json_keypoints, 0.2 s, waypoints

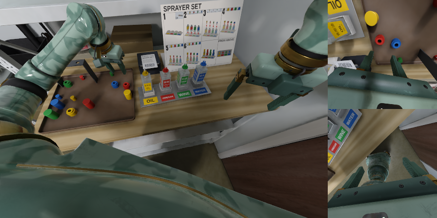R 398 -156 201, -1 0 -100, 0 -100 0, 110. L 480 352 104, 16 1 -99, -15 99 -1, 49. Base. Head 18 60. Camera 154 21 458, 48 15 -87, 31 -95 0
{"right": {"points": [398.8, -155.5, 321.0, 397.6, -90.8, 200.8, 397.6, -220.8, 201.1]}, "left": {"points": [460.3, 350.8, 222.8, 474.6, 386.0, 103.9, 485.1, 318.2, 104.9]}, "base": [0.0, 0.0, 0.000], "head": [0.314, 1.046]}

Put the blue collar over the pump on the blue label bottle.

{"right": {"points": [398.3, -155.3, 320.5, 398.1, -90.3, 200.5, 398.2, -220.3, 200.5]}, "left": {"points": [463.3, 385.8, 202.0, 461.4, 419.2, 81.7, 472.6, 351.6, 82.3]}, "base": [0.0, 0.1, 0.000]}
